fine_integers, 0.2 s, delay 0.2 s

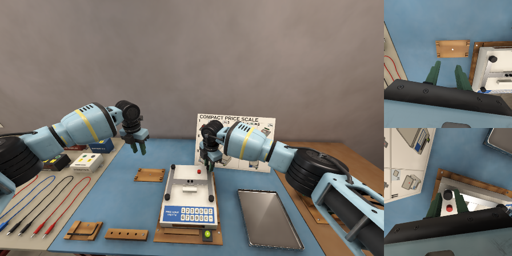R 542 -65 104, 0 0 -100, -87 -49 0, 30. L 559 264 177, -1 0 -100, -26 -97 0, 36. Base. Camera 117 3 602, 84 3 -55, 3 -100 0
54205,-6510,10398,27145,-15785,-49,2981,55926,26442,17692,31141,-4078,-143,3600,0,0,0

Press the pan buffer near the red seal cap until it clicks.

54200,-6513,11763,27147,-15787,-51,2981,55922,26447,17653,31140,-4077,-152,3600,-5,-4,-2
